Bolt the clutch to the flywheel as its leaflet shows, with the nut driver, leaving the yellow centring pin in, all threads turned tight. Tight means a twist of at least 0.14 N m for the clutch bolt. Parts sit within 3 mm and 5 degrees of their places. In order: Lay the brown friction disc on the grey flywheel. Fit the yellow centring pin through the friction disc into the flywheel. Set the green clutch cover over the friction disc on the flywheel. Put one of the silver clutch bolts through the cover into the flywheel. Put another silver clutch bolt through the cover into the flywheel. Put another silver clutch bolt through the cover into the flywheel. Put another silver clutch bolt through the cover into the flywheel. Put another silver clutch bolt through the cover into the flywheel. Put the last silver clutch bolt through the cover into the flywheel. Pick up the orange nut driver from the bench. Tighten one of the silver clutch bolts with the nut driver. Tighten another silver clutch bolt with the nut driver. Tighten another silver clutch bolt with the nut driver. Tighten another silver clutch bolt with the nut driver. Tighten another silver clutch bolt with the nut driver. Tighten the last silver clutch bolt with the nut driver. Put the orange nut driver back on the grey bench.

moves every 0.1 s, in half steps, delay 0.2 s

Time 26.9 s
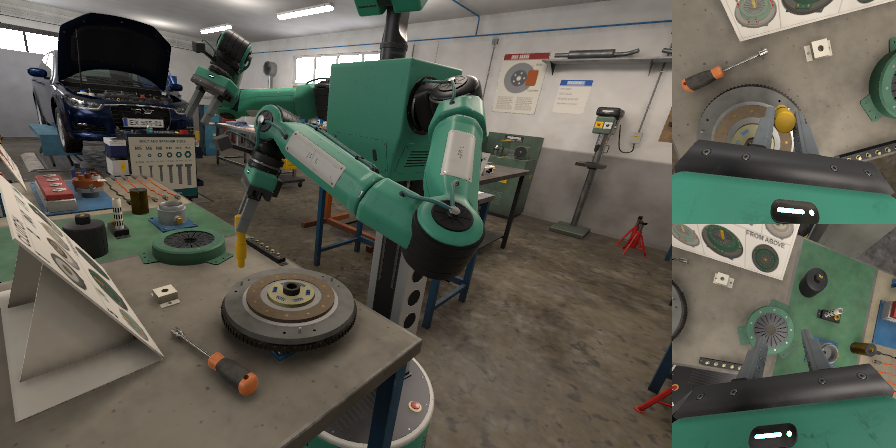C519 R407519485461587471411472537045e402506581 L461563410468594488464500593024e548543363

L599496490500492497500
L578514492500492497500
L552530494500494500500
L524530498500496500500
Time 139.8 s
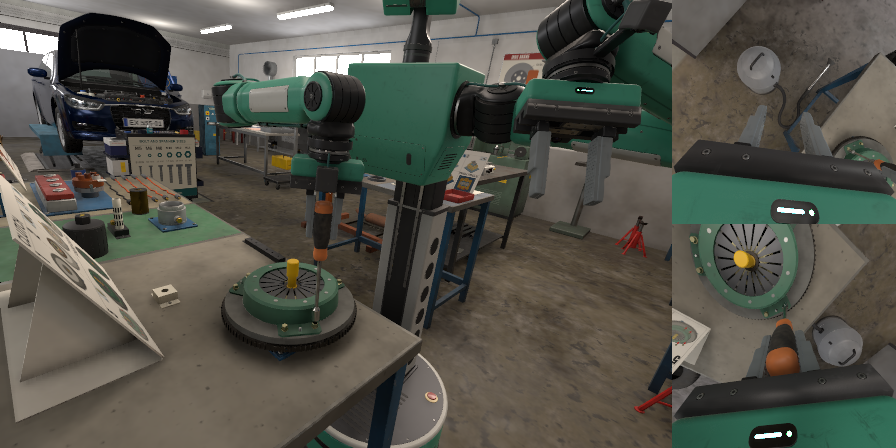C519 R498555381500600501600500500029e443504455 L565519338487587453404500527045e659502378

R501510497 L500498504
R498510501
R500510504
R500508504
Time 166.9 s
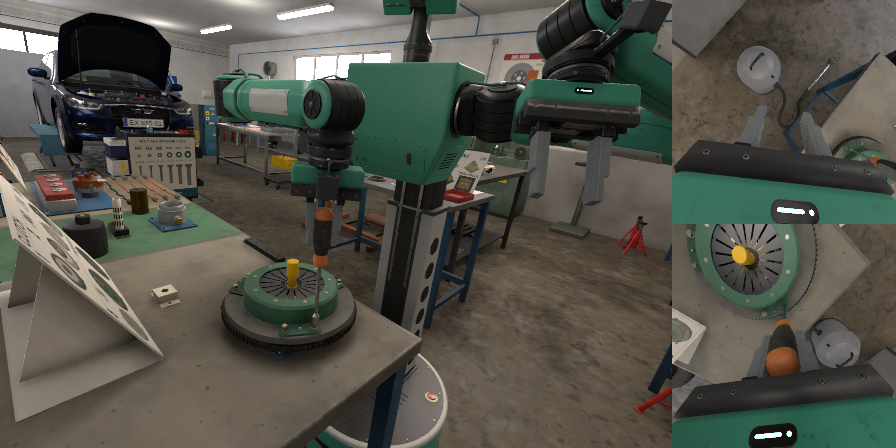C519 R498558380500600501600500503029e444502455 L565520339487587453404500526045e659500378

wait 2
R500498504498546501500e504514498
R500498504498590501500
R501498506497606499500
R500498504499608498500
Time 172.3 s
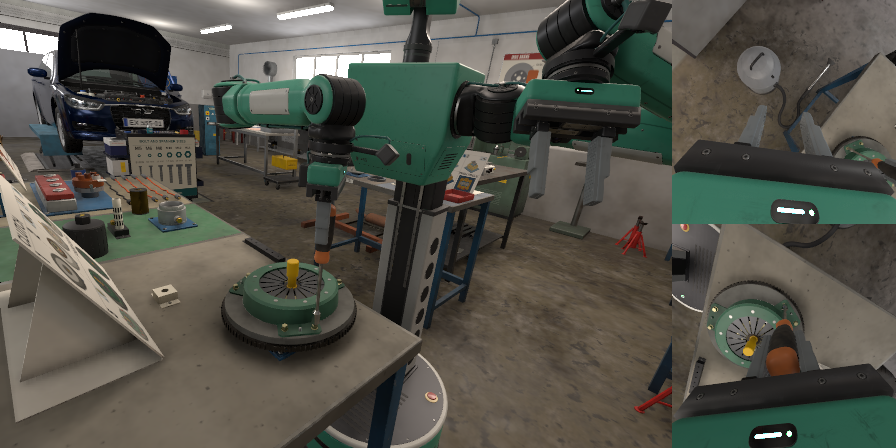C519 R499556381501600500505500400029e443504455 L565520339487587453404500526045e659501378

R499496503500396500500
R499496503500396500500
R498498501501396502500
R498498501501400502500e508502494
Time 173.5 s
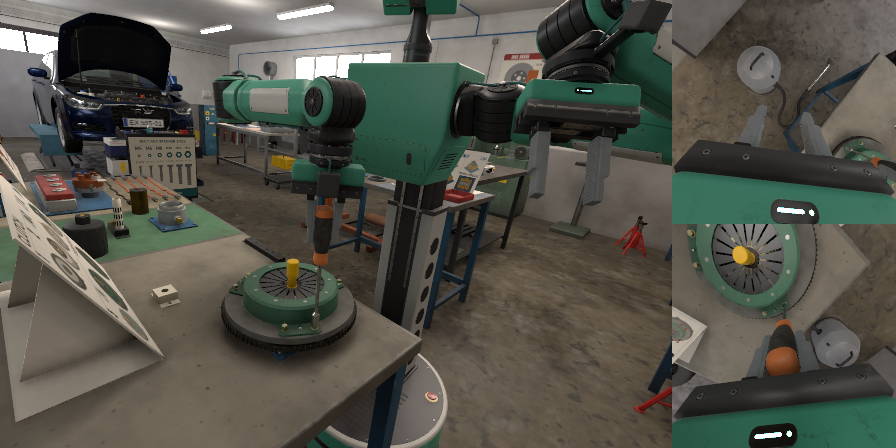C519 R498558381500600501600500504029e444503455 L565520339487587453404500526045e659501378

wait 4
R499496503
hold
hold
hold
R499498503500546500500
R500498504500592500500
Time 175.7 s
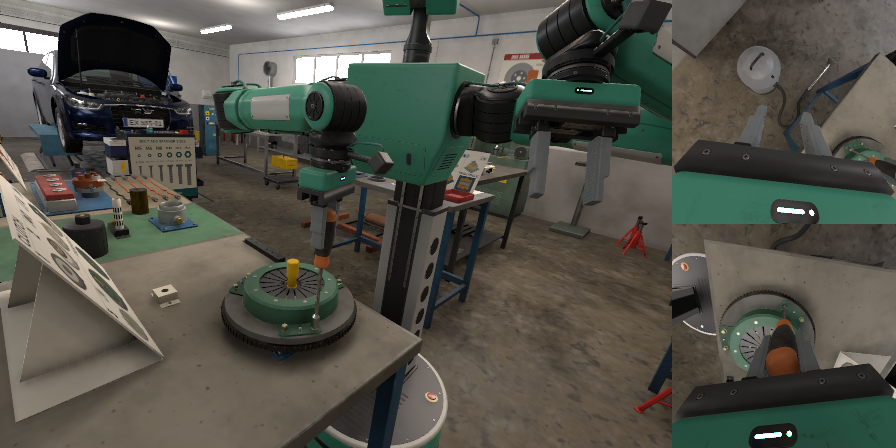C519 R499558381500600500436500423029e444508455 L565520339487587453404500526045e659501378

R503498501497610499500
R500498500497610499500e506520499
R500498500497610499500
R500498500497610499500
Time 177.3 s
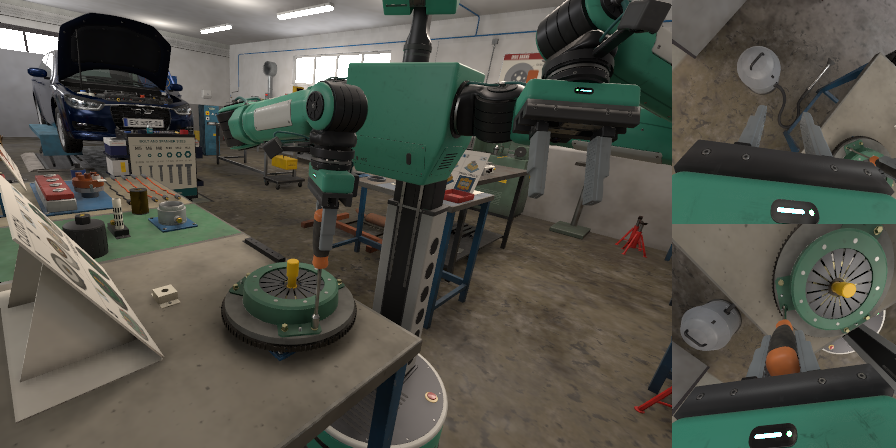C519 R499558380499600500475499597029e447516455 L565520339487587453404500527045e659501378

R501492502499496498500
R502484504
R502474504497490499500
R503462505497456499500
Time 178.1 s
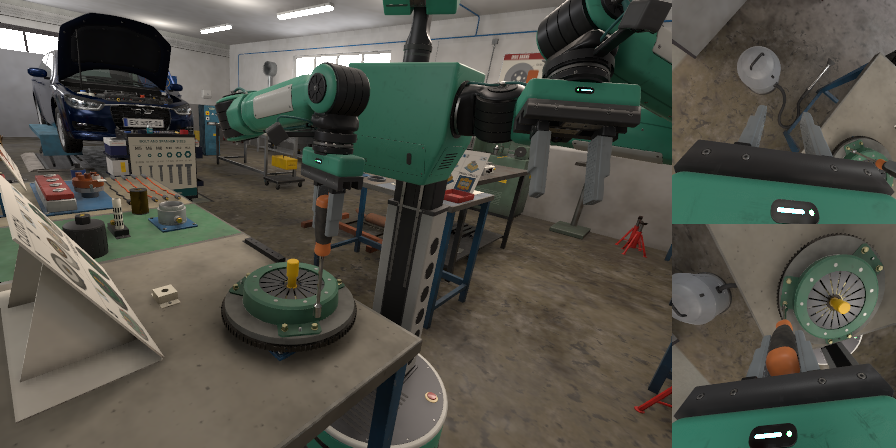C519 R499551381500600500429500570029e445510455 L565519339487587453404500526045e659500378

R501482550500398500500e467466520
R503488558500398500500e464466523
R503494563502398499500
R502498565502400499500
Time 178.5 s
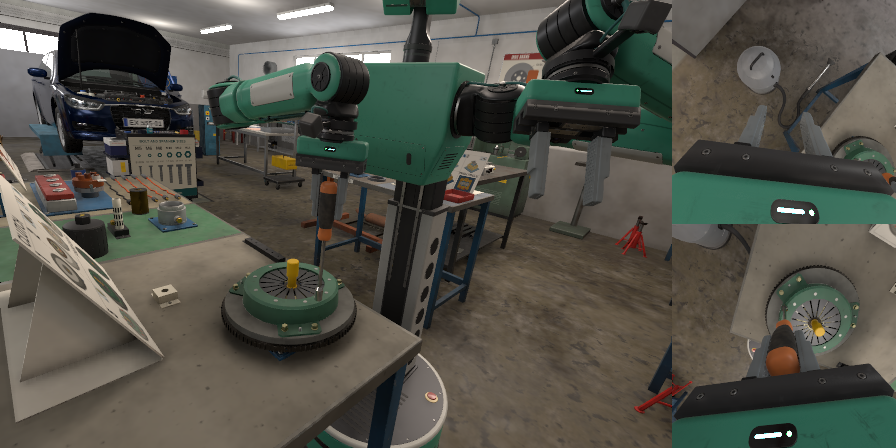C519 R500547393500600499400500492029e438504459 L565520339487587453404500527045e659501378

R502498565502398499500
R501498564500398500500
R501498564501398502500
R500498566503400501500
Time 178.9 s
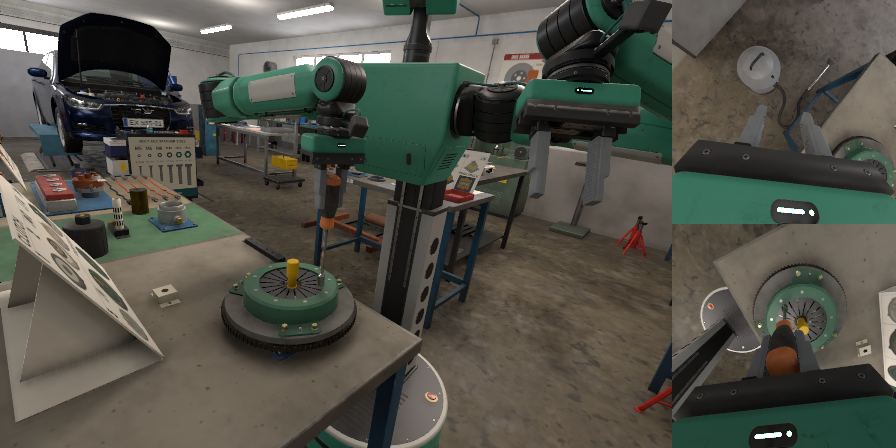C519 R500547406501600499434500424029e431503465 L565520339487587453404500527045e659501378

R500498566502400499500
R501498564502398499500
R500498562503398501500
R500498562503398501500
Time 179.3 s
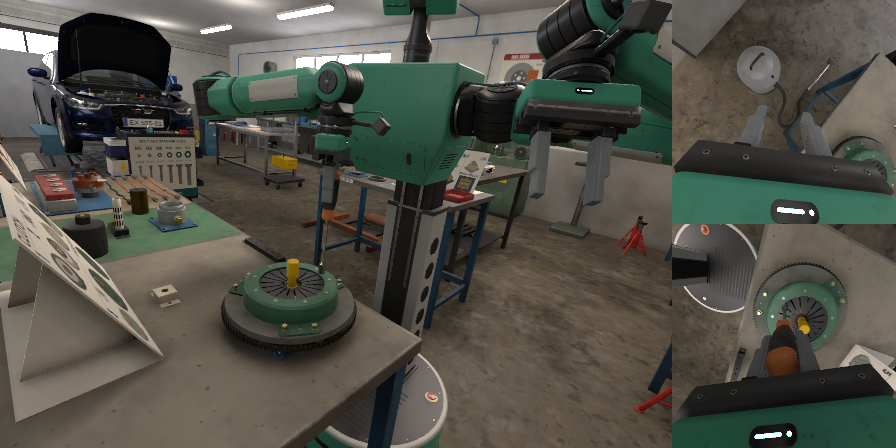C519 R500547418501600500495500400029e425503471 L565520339487587453404500527045e659501378

R500500557502398499500
R500506548500396500500
R500512538500398500500
R499516527503398501500
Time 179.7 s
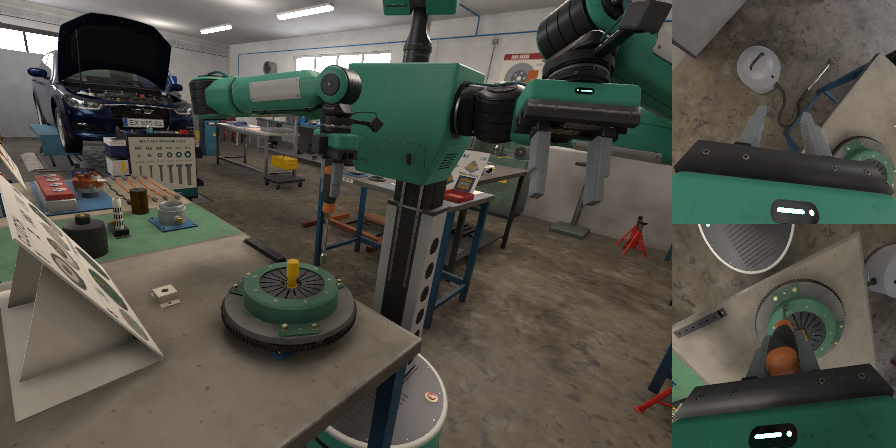C519 R501548431500600500574500432029e422503476 L565520339487587453404500527045e659501378

R499516518503402501500
R501514511500418500500
R500512504500442500500
R499512503500470500500
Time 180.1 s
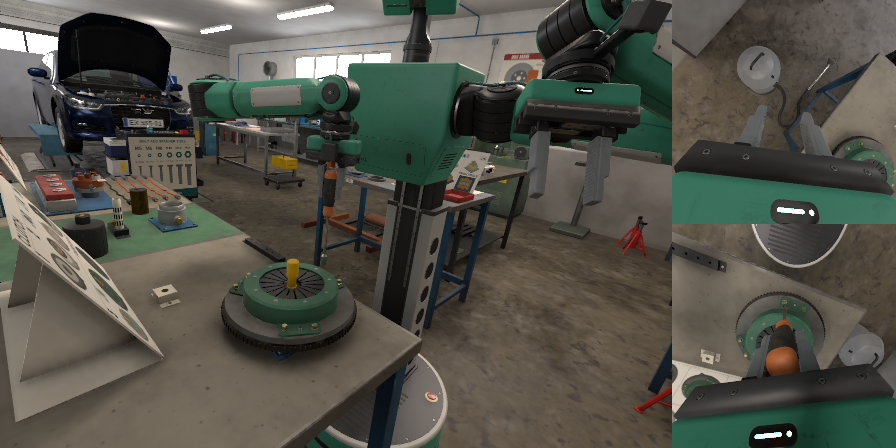C519 R501552433500600501599500487029e420505478 L565520339487587453404500526045e659501378

R499510503500490500500
R499506503500498500500
R501502502
hold
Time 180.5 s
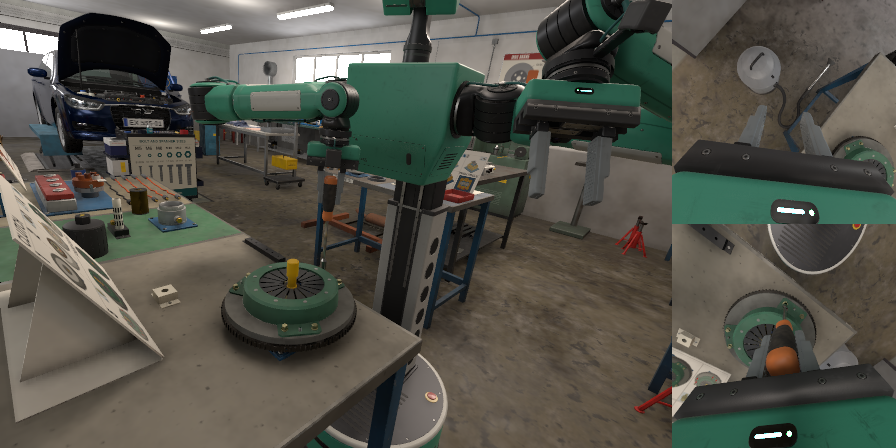C519 R500554433500600501600500501029e420506478 L565520339487587453404500526045e659501378

hold
hold
R500502504
R501506506
R500510504
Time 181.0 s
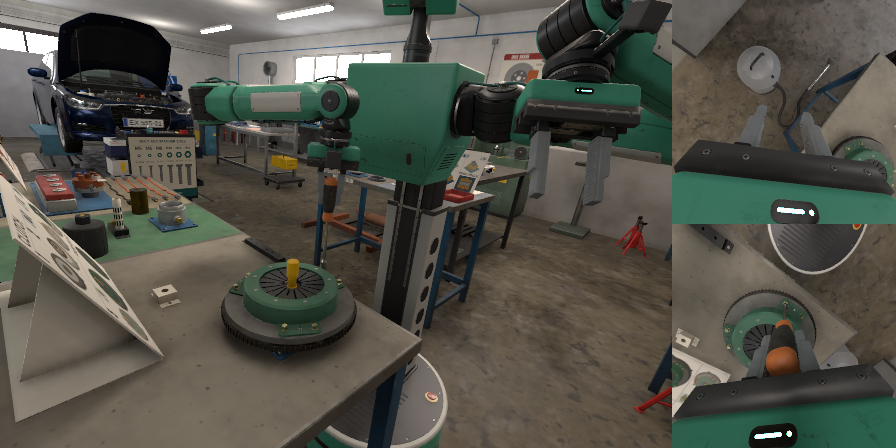C519 R501555434500600501600500501029e421506478 L565520339487587453404500526045e659501378

R499510503
R499510503
hold
hold
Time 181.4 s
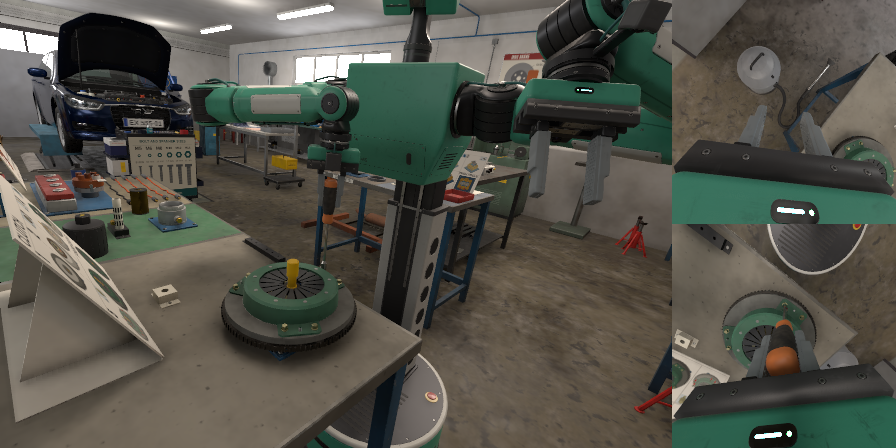C519 R501556434500600501600500501029e421507478 L565519339487587453404500526045e659501378

R499502503
R500494504
hold
R502498504
R502504504
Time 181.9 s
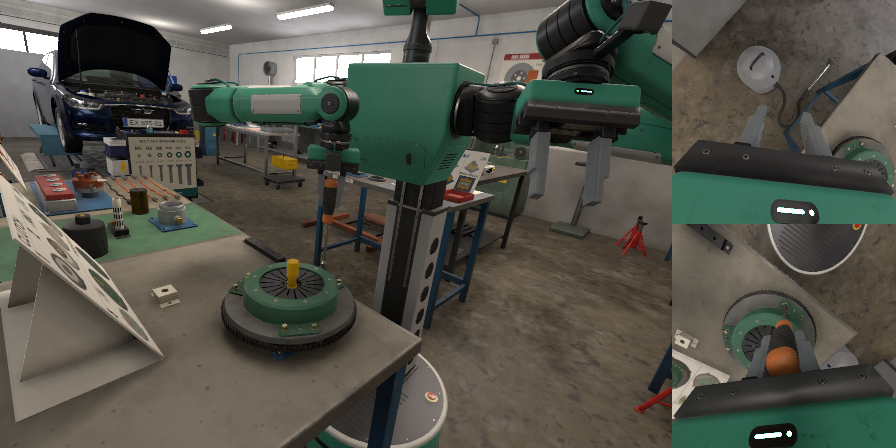C519 R501555434500600501600500501029e420507478 L565520338487587453404500526045e659501378

R499506503500506500500
R499506503500534500500
R499506503498552501500 L499498503
R499506503498510501500
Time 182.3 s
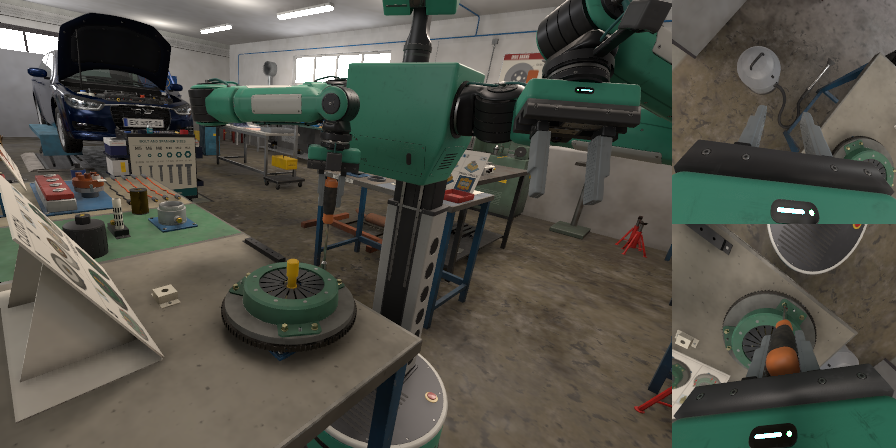C519 R501556434500600501600500496029e421507478 L565519339487587453404500526045e659501378

R499506503500454500500
R499506503500426500500
R499506503500432500500
R499506503500486500500
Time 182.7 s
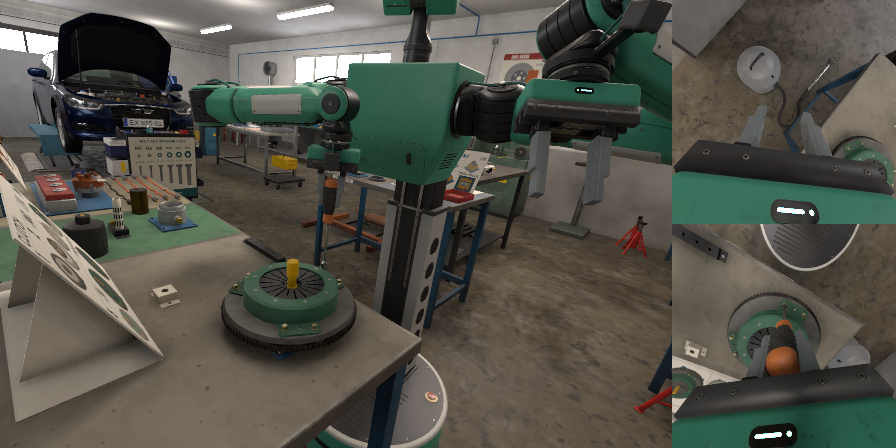C519 R501556434500600501600500502029e421507478 L565519339487587453404500526045e659501378

R499506503498540501500
R499508503498540501500
R499510503500516500500
hold
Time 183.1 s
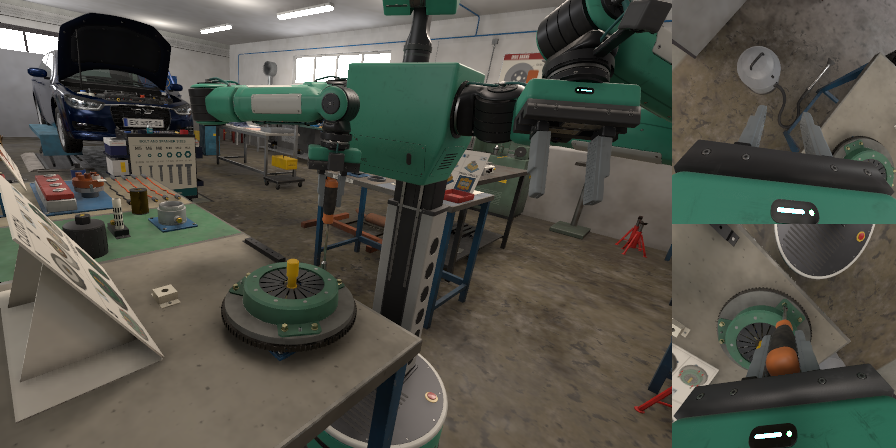C519 R501556434500600501600500504029e421507478 L565519339487587453404500526045e659501378

hold
R500502504
R498494505
hold
R500498504
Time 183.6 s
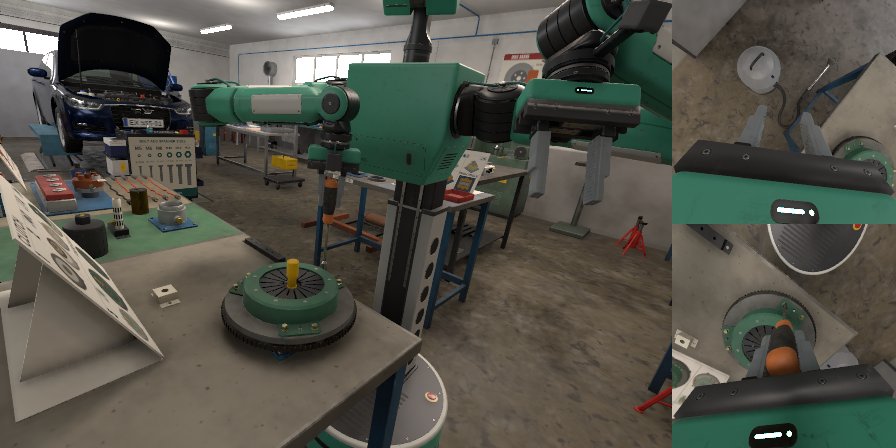C519 R501556434500600501600500501029e421507478 L565520339487587453404500526045e659501378

R500504504
R500506504498506501500
R499504503498534501500
R499502503498552501500
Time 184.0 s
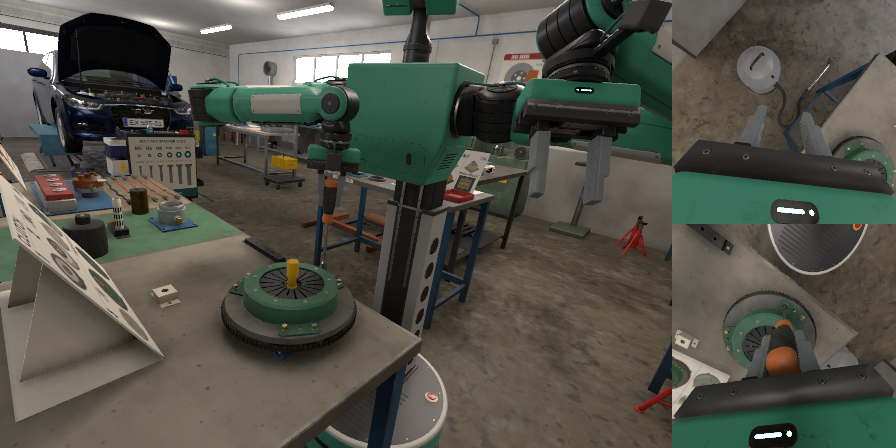C519 R501556434500600501600500499029e420507478 L565519339487587453404500526045e659501378

R498500501498510501500
R498498501498454501500
R498498501500426500500
R499498503498432501500
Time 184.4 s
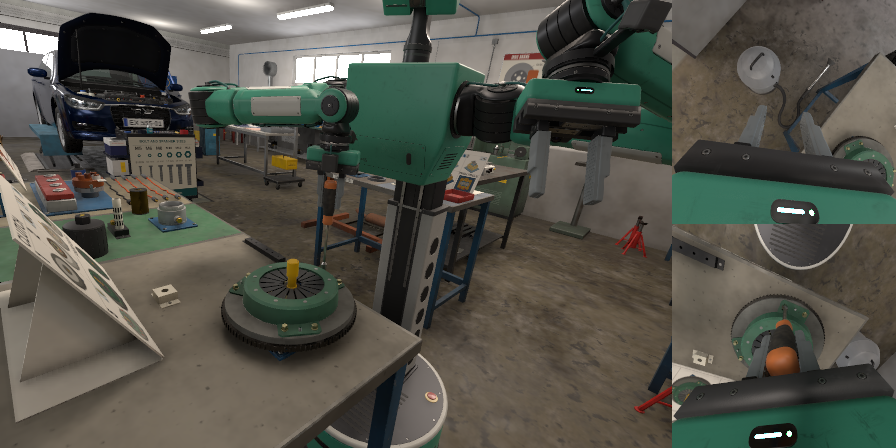C519 R501557434500600501599500488029e420508478 L565519339487587453404500526045e659501378

R499498503498488501500
R499498503498540501500
R499500503498540501500
R499502503498516501500
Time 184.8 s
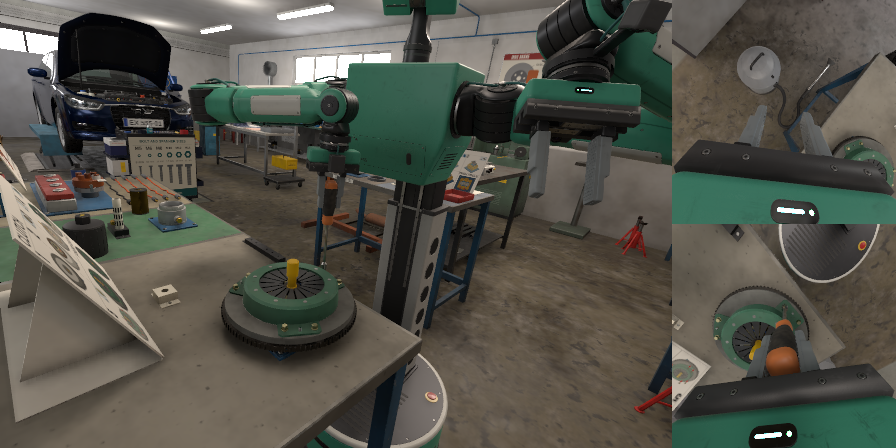C519 R501557434500600501599499513029e420507478 L565519339487587453404500526045e659501378

hold
hold
hold
hold
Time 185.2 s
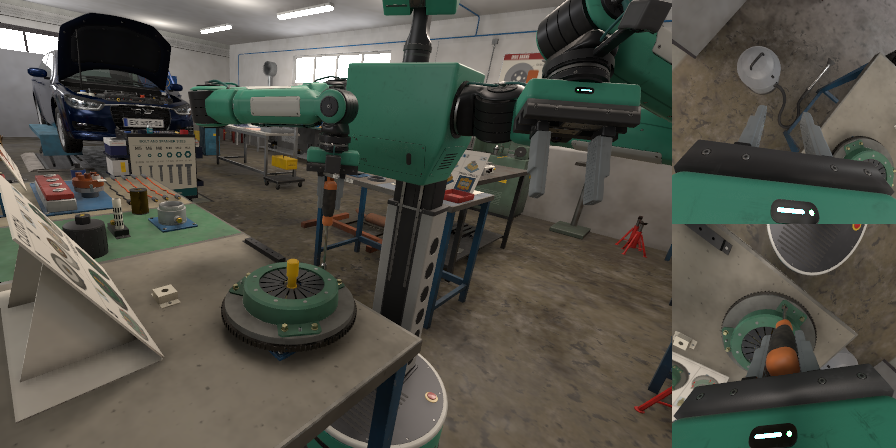C519 R501557434501600501600499501029e420508478 L565519339487587453404500526045e659501378

hold
R501500502
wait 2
R499498503
hold
R499498503498508501500
R500498504498546501500
R502498504498584501500
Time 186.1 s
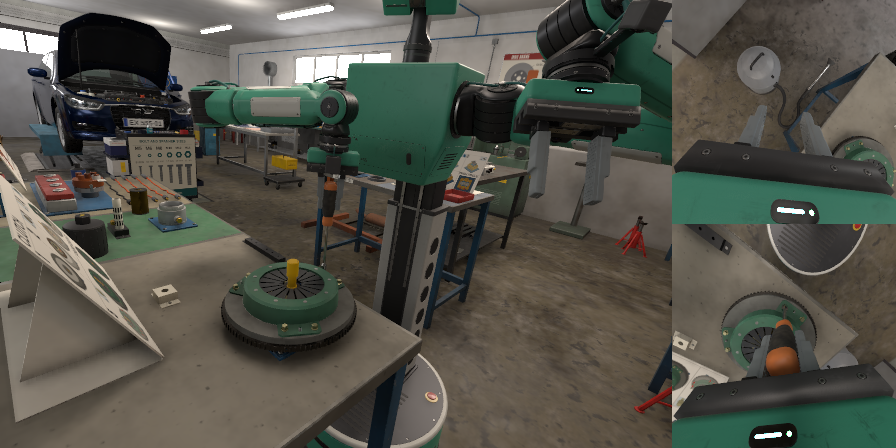C519 R501557434500600501600500500029e420508478 L565519339487587453404500526045e659501378

R502498504498602501500
R502498504498606501500
R502498504498608501500
R502498504498606501500
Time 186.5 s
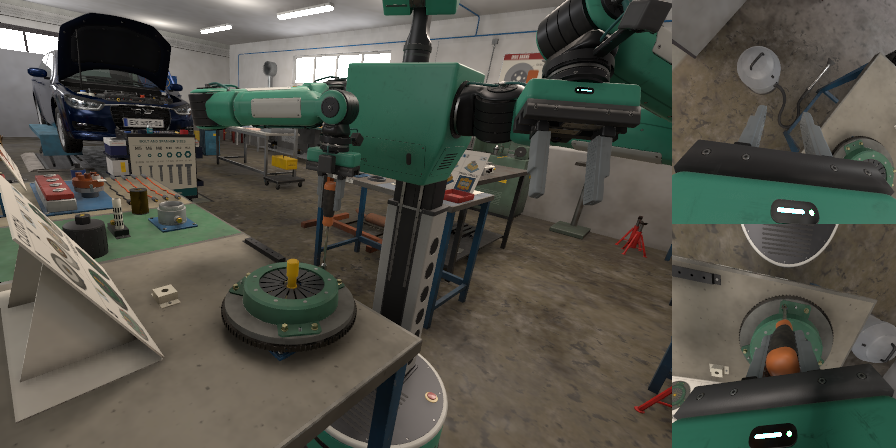C519 R501557434500600501575500434029e421510478 L565519339487587453404500526045e659501378

R502498504497606499500
R501498502497608499500
R503498501497606499500
R503498501498606501500e501498497
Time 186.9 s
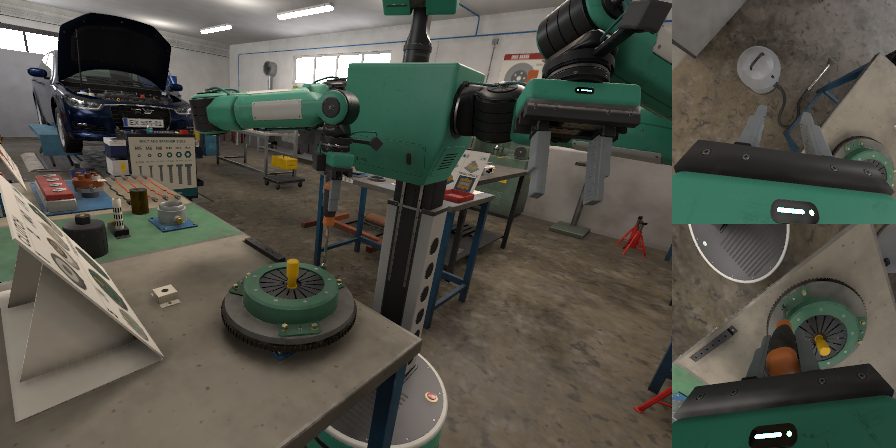C519 R501557434501600501513500401029e421513478 L565519339487587453404500526045e659501378

R503498501497608499500e496482500
R500498500497608499500
R500498500497608499500
R500498500497608499500
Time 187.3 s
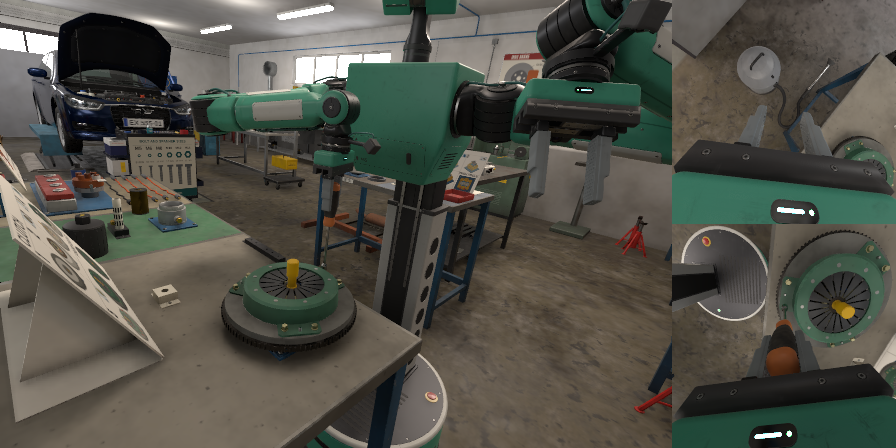C519 R502557434500600500438501422029e421512478 L565520339487587453404500526045e659501378

R500498500497608499500
R500498500497606499500e499506503
R498498501497608499500e497476499
R498498501496608500500
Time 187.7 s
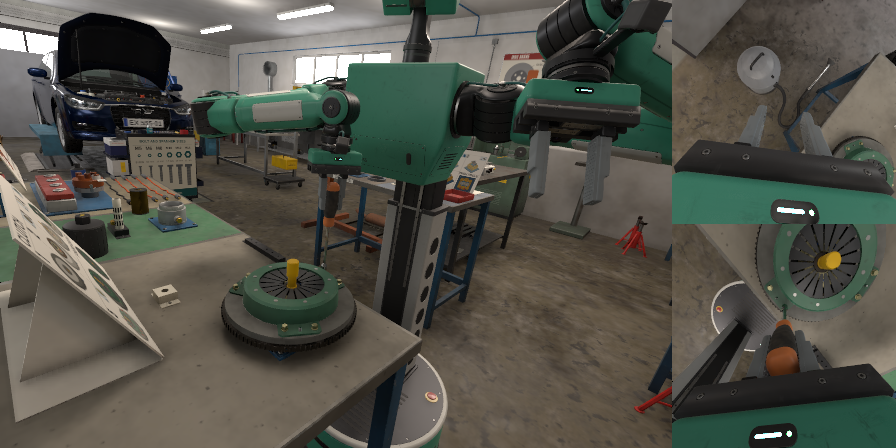C519 R502558434500600500400500490029e422514478 L565519339487587453404500526045e659501378

R499498503496608502500
R498498501498606501500
R498498501497608499500
R497498503497606499500
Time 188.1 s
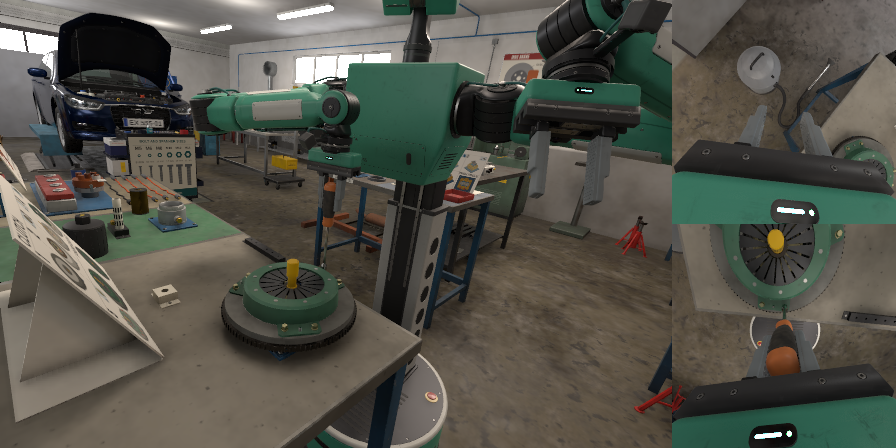C519 R501558433500600500432500573029e422514478 L565519339487587453404500526045e659501378

R497498503496606502500
R499498503498600501500
R499494503498562501500
R499490503498522501500
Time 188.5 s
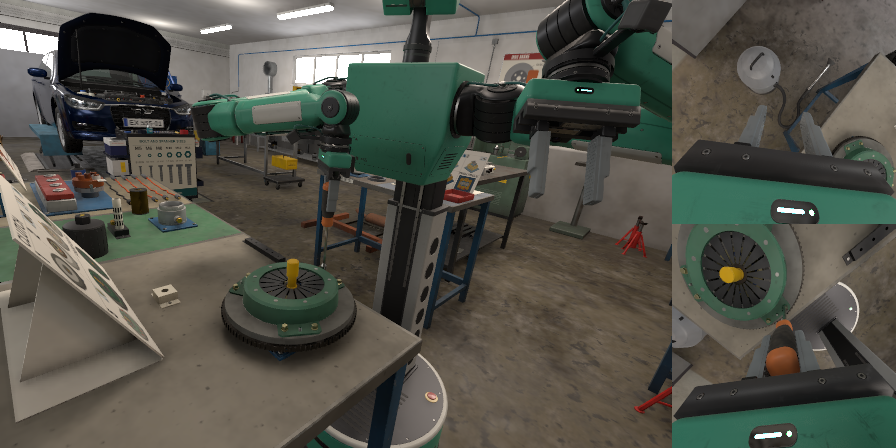C519 R501558434500600500495500600029e422517478 L565519339487587453404500526045e659501378

R499486503e495478498
R499486503498492501500e492460497
R501492502498456501500e492456497
R501496502500418500500e497468497
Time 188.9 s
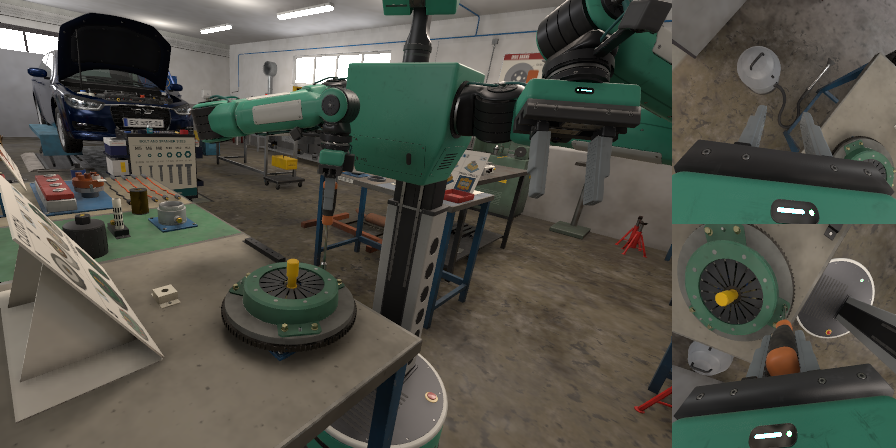C519 R501556433499600500511500599029e422513478 L565519339487587453404500526045e659501378

R502498504502400499500
R502498504502396499500
R502498504500396500500
R502498504500396500500
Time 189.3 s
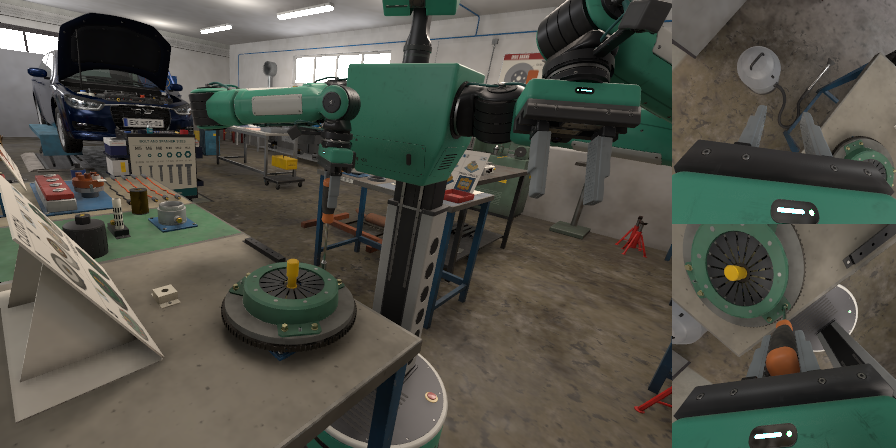C519 R501555433500600500454500589029e421509478 L565519339487587453404500526045e659501378

R502498504500396500500
R502496504500396500500
R502496504500396500500
R500498504500398500500
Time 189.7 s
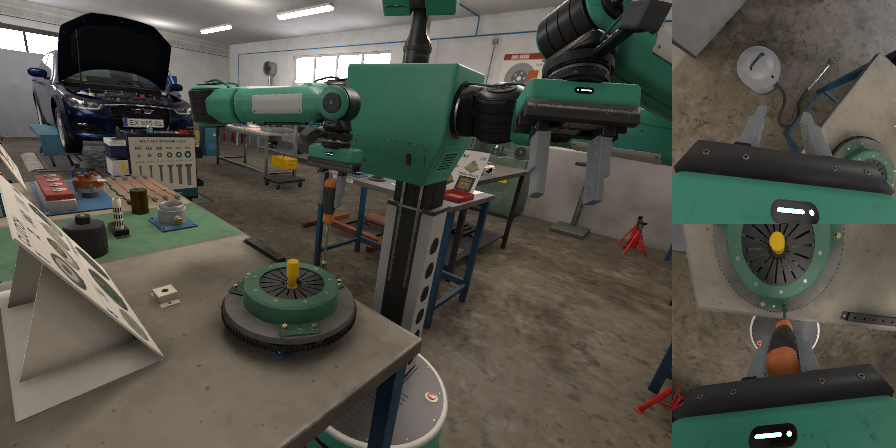C519 R501555433500600499405500530029e421507478 L565519339487587453404500526045e659501378

R500498504501396502500
R500498504501394502500
R500498504502396499500
R500498504502398499500
